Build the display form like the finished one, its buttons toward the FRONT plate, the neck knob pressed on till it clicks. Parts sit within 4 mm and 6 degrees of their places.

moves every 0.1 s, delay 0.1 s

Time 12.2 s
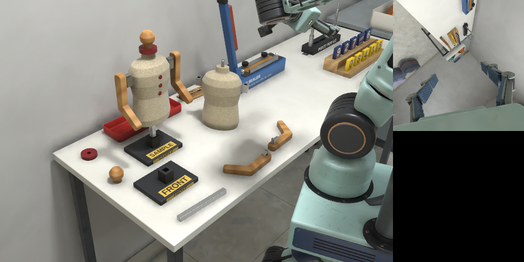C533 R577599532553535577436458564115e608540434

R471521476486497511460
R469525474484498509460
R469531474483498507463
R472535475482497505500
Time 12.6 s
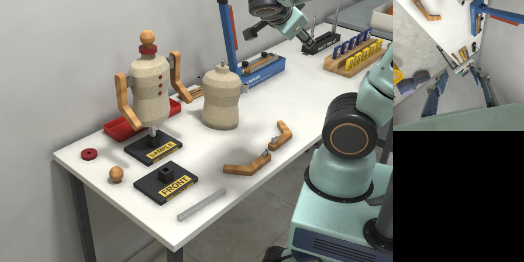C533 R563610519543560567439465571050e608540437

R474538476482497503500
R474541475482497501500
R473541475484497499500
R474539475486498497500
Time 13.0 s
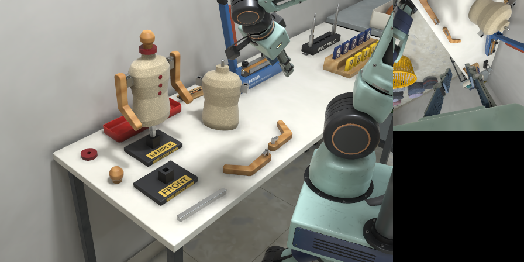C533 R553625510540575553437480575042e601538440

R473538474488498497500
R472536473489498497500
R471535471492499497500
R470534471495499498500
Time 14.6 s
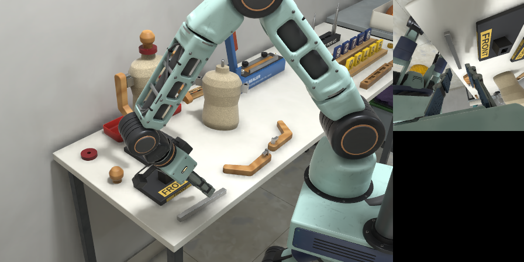C533 R504682462545580539434500575042e525554442

R499514499e493506495
R500505500
hold
hold
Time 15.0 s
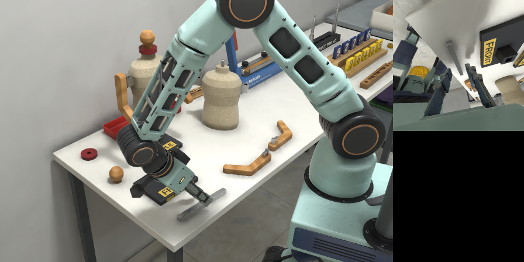C533 R503687462544581539434500575042e521558440

R501501501
R503507503
R505514505
R505516505
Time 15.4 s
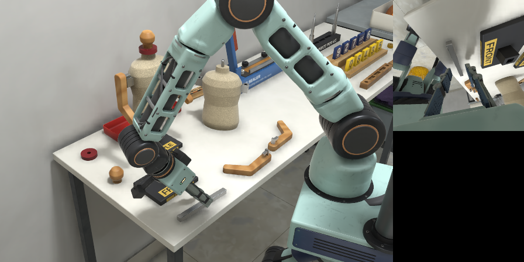C533 R505690463544581539434500575042e520559440

R504514504499500501500
R503509503
hold
hold
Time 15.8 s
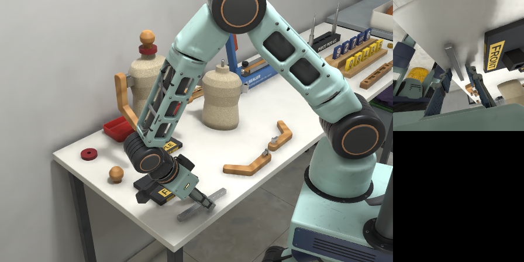C533 R506694464544581538434500575042e518561441

R500500500500500500490
R500500500500500500490
R500500500500500500490
R500500500500500500466
hold
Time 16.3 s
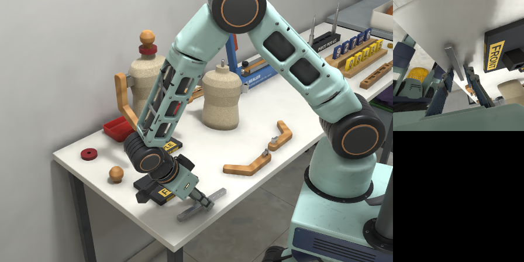C533 R506694464544581538434500575030e518561441

hold
hold
hold
hold
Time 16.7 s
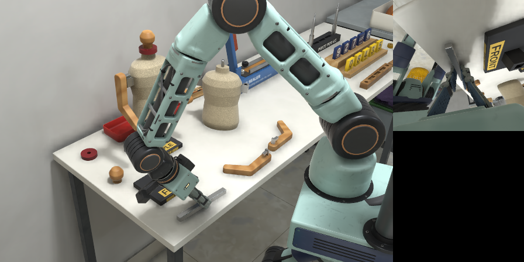C533 R506694464544581538434500575013e518561441

hold
R498487503499500501500
R495475507497500503500
R491470513492500507500
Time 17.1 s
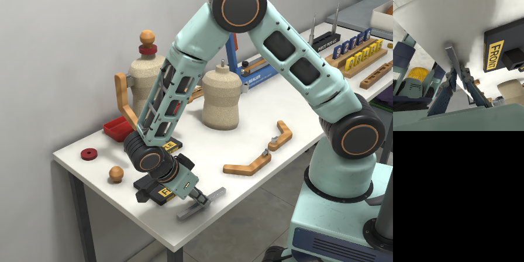C533 R505690465542582537434500575013e522556443

R488473517488500510500
R487477519486500511500
R486481519486500512500
R486484518486500512500
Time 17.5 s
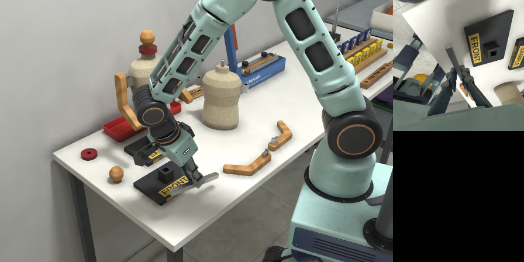C533 R500679472529593521433504574013e538547453

R486485517486500513500
R487487516487500513500
R489489515487500513500
R490491512487500513500
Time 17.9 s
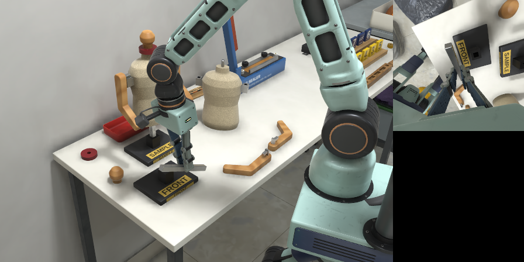C533 R494673479510599502432506573013e548543460

R491492510487500514500
R492492508487500514500
R493492507486500514500
R494492506486499514500
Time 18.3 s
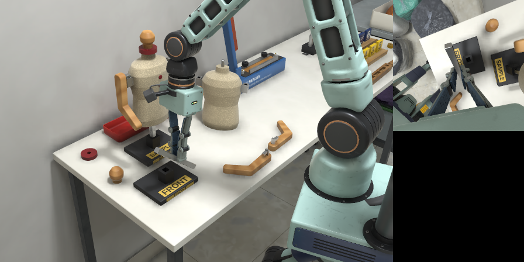C533 R490670483490598482431506572013e555542467

R495491505487499514500
R495490505488500514500
R496489505488500514500
R496488505487500515500
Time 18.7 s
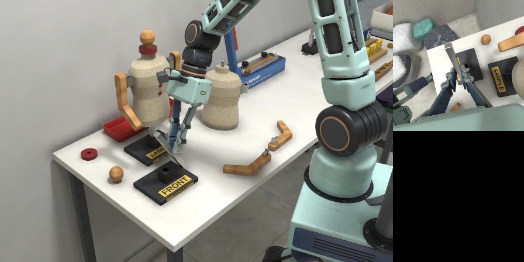C533 R488666485473590466430506571013e558542472

R496488505487500515500
R497489505488499515500
R497491505489499515500
R497495505490500513500
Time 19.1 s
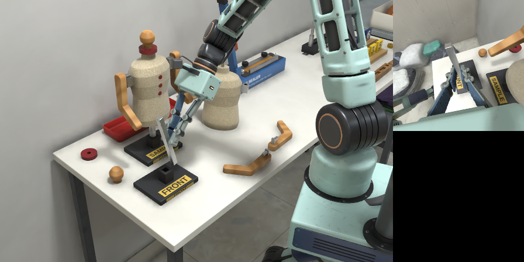C533 R486661488453572449428502570013e563546485

R498501504491500511500
R499509502494500507500
R500514501497500503500
R500510500
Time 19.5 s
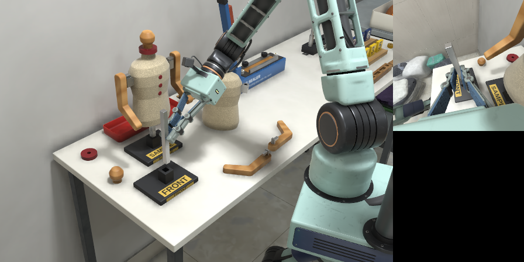C533 R485662489443558442428500570013e563552495

hold
hold
hold
R500501500
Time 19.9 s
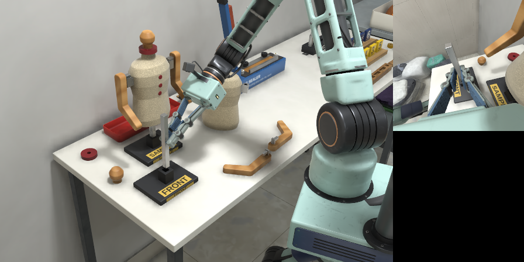C533 R485664489443558441428500570013e563553495

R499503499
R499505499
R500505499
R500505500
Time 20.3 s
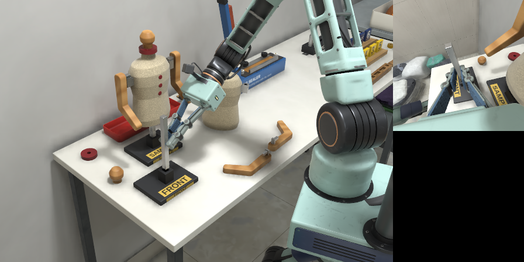C533 R485665489444558441428500570013e563553496

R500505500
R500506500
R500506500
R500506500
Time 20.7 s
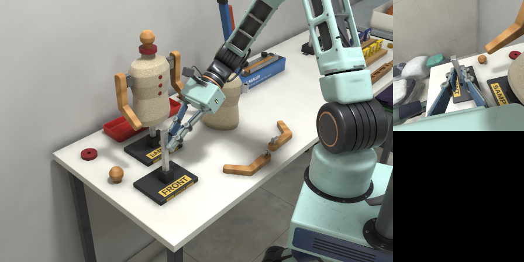C533 R485667489443558441428500570013e562555498

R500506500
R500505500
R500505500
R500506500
